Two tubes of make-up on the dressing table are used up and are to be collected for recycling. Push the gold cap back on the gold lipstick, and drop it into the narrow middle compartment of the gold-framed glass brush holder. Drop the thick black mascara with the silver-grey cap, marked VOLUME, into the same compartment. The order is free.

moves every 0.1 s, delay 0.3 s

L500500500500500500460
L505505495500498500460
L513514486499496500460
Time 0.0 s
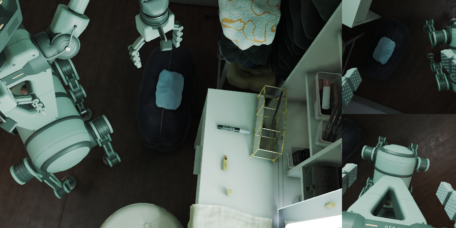C566 R408677318500600500416500445116e330631286 L493681374500600500416500445116e460643449

L520521479497491501500
L523523476495485501460
L524522476494478501460
L525522475492471503460
L526523473490466504466e508498488
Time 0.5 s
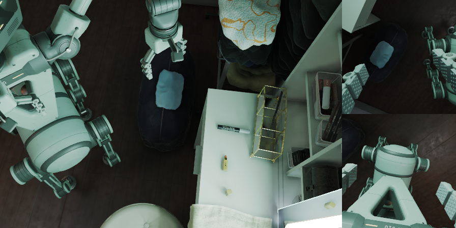C566 R408677318500600500416500445116e330631286 L501688366499600496425497434085e465643444

L527524472490464506500e508498487
L527523472490463507500e516509489
L528523471489462509500e520515491
L528524471489463511500
L528524472490464512500
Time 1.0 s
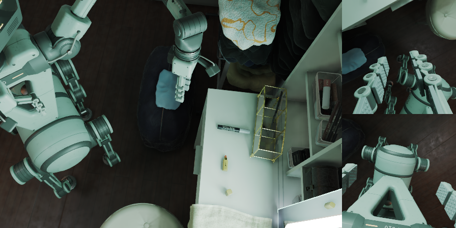C566 R408677318500600500416500445116e330631286 L515701352497598480478479405036e472643436

L528524471491464513500e519515486
L528524471491464515500e524525489
L528525472490465517500e525530491
L527526473490466518500e522529490
L526527473491467519500e521531489
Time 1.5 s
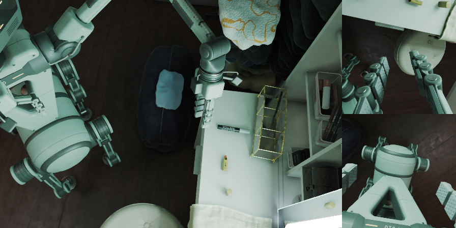C566 R408677318500600500416500445116e330631286 L530715336494592460548468419036e483652428

L526527473491467520500e520534490
L525528475492471519500e517531488
L522529478493476517500e515528485
L519528481495482513500e512525486
L515528485496487509500e510520486
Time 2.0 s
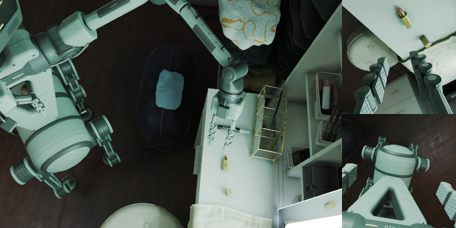C566 R408677318500600500416500445116e330631286 L544730322492582443593486467036e494668421

L511526489497492505500
L506523493498496502500
L503515497499498501500
L501507499
hold
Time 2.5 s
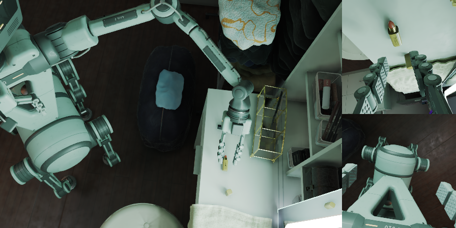C566 R408677318500600500416500445116e330631286 L551745314492577436599500488036e499677413

hold
L500501500
L499509501
L498517502
L499517502
L499512501
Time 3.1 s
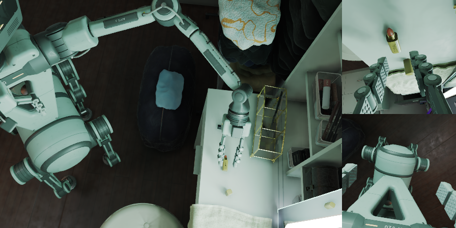C566 R408677318500600500416500445116e330631286 L552747314492577436599500488036e500679413

L500506500
L500502500
hold
L500499500500500500475
hold
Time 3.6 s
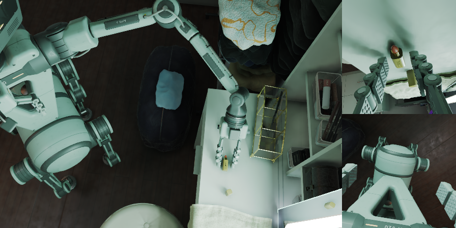C566 R408677318500600500416500445116e330631286 L551754315492577436599500488036e500681413

hold
hold
hold
hold
hold
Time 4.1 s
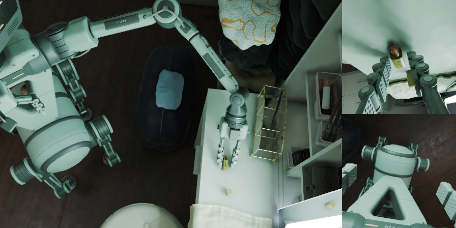C566 R408677318500600500416500445116e330631286 L551753315492577436599500488017e500681413

L500500500500500500493
L500500500500500500504
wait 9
L500495500499504497500
L500490500499508493500
L500490499498513487500
L499494499497518482500
L500496499496523477500
L500495498495527473500
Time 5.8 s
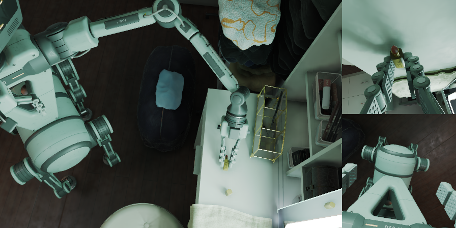C566 R408677318500600500416500445116e330631286 L551751315493576436598492480017e500681414

L500495497496529471500
L500496497496530469500
L500496497497530468500
L499496497497530468500
L499496496497529468500e499503506
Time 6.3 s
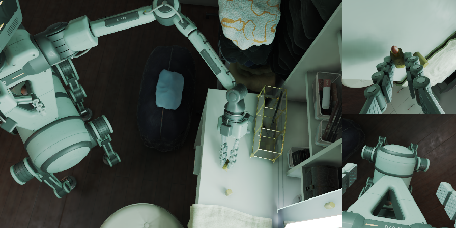C566 R408677318500600500416500445116e330631286 L551748313498574433563449442017e499684419

L500497496498529468500e499501504
L500497496499529467500e499500503
L500498496499529467500e499498502
L500498495499528466500
L500499495500528466500e500500501
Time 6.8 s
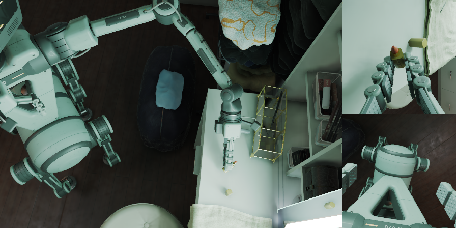C566 R408677318500600500416500445116e330631286 L551746311503570429485430430017e499686422

L500501495501527466500
L500501495501526467500
L500503496501523470500e500501501
L500503497501519475500e500499500
L499505498501515481500
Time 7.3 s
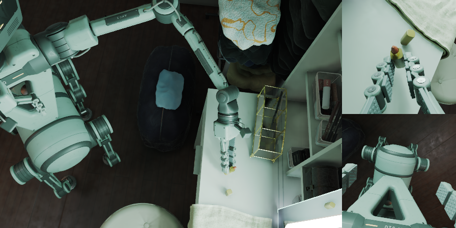C566 R408677318500600500416500445116e330631286 L551746309509567426417464457017e499687423

L500507499501510487500e500500499
L500505500500505493500e500498499
hold
hold
hold
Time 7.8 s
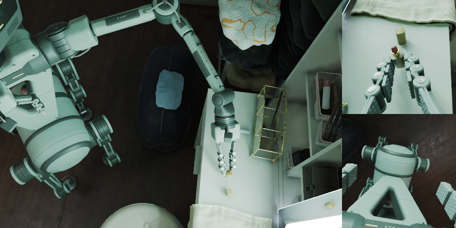C566 R408677318500600500416500445116e330631286 L551749307512564424401499484017e499686423

L500506500
L500511501500501499500
L501510501
L501506500500500500519
L500503500
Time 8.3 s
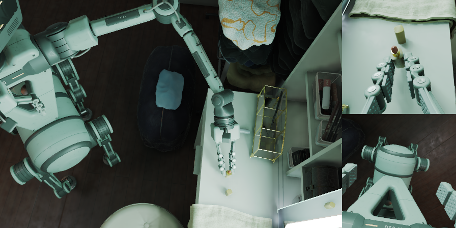C566 R408677318500600500416500445116e330631286 L551750308512564424401500485017e499687422

L499501500
hold
hold
hold
hold
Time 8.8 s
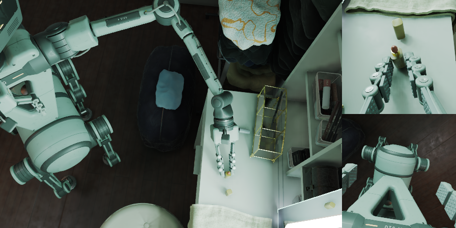C566 R408677318500600500416500445116e330631286 L551753308512564424401500485032e499688422

hold
L500487500
L500475499
L500474495503498501500
L500481491507497503500
L501485486510495503500
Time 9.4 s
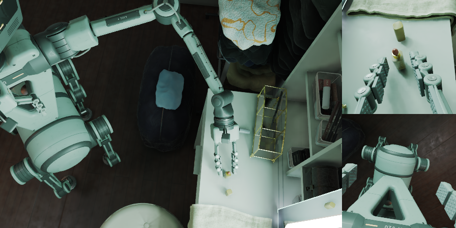C566 R408677318500600500416500445116e330631286 L551747308512564424401501485036e499686423

L501488482512493503500
L500491477514492504500
L500495475515491504500
L501500477513492503500
L500505482510493502500
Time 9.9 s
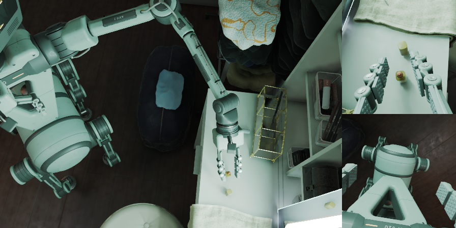C566 R408677318500600500416500445116e330631286 L551739299514578439403498475036e498671406

L500511487507495501500
L500513491504497501500
L500509496
L500503499
L500500500500500499500
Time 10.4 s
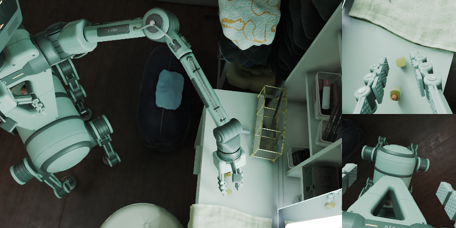C566 R408677318500600500416500445116e330631286 L551743290517588456407499464036e496667386

hold
hold
L500510501500501500500
L500518501
L501519501500501501500
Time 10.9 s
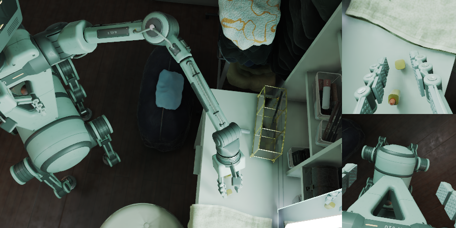C566 R408677318500600500416500445116e330631286 L551743290517588456407500463036e496667385

L500513500
L500506500
hold
hold
L500500500500500500473
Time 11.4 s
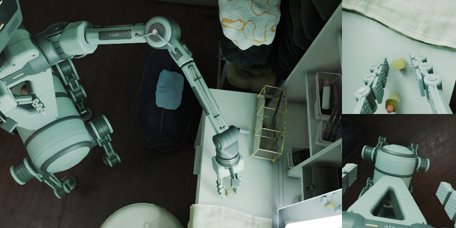C566 R408677318500600500416500445116e330631286 L551751290516588456406499465036e497670385

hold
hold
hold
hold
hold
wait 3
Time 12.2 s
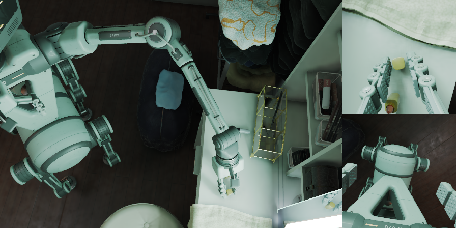C566 R408677318500600500416500445116e330631286 L551751290516588456406499465021e497671385

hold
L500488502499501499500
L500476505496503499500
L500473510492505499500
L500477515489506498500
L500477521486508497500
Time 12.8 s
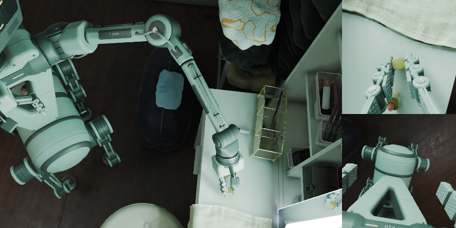C566 R408677318500600500416500445116e330631286 L551746291516587453406499466017e497669388

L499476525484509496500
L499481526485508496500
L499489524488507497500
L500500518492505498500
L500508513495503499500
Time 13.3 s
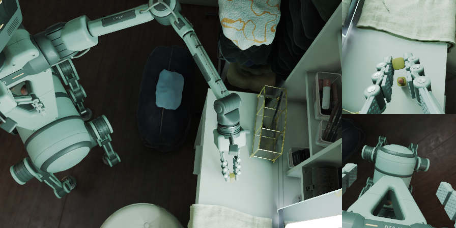C566 R408677318500600500416500445116e330631286 L551734301514573433402499479017e498673411

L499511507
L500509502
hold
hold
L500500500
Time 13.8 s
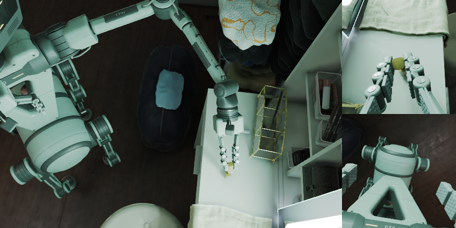C566 R408677318500600500416500445116e330631286 L551736309511564424401500485016e498684425

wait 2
L500502500500501500500
L501504499
L501503498500501500500
L501501498
L500500498502500500500
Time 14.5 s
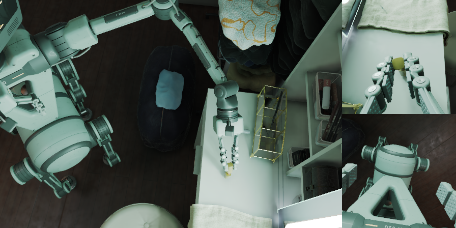C566 R408677318500600500416500445116e330631286 L551737308510565424401500486016e498684425

L500500496504500501500
L500500495509500502500
L501501495514500502500
L501502494517500502500e500473463
L501503494518500502500
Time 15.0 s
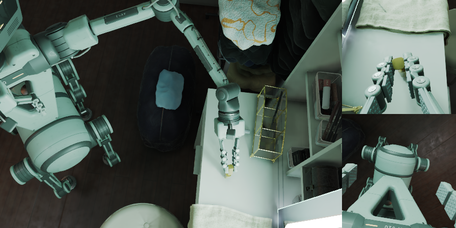C566 R408677318500600500416500445116e330631286 L551737307509570429401499487016e499681420

L500502496516500501500
L500503497512500501500
hold
L500501499502500500500
hold
